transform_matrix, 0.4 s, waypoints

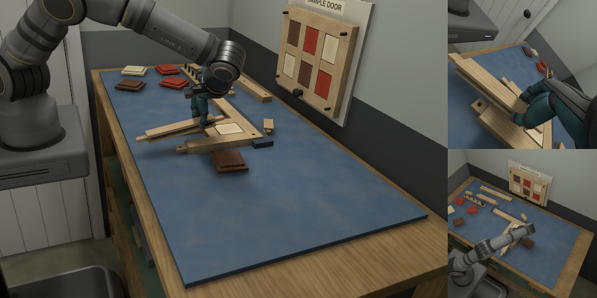R 440 -135 81, 0 4 -100, 1 100 4, 18, tips 13 23 104, 18 53 105, 4 53 105. Base. Camera 145 -916 482, 37 79 -49, 92 -39 6
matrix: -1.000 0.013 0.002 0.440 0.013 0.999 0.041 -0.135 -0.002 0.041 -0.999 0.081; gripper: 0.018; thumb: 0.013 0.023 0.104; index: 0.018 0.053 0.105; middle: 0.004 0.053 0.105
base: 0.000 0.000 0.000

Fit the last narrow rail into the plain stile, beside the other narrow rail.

matrix: -1.000 0.013 0.002 0.440 0.013 0.999 0.042 -0.134 -0.001 0.042 -0.999 0.081; gripper: 0.003; thumb: 0.013 0.038 0.100; index: 0.017 0.043 0.102; middle: 0.004 0.047 0.103
base: 0.000 0.101 0.001
